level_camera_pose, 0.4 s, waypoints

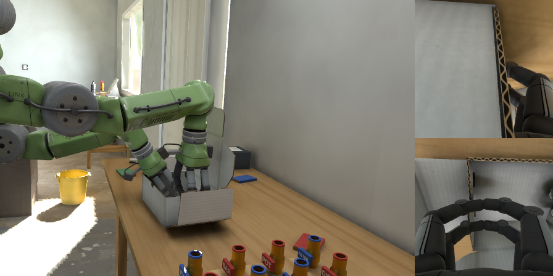R -29 306 864, -4 100 8, -46 -9 88, 0, tips 18 -6 129, 18 6 130, -18 6 129, -18 -6 129. L -94 356 1043, 50 83 25, -45 0 89, 6, tips 18 12 128, 18 -10 128, -18 -11 129, -18 11 129. Base. Camera 372, 1 17 99, 100 -6 0
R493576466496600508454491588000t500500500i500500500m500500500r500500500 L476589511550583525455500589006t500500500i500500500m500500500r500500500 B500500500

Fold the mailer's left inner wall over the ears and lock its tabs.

R497560458493599514457484589047t500474503i500525501m500526501r500474501 L476590511551582527454500589000t500484489i500524482m500525480r500475480
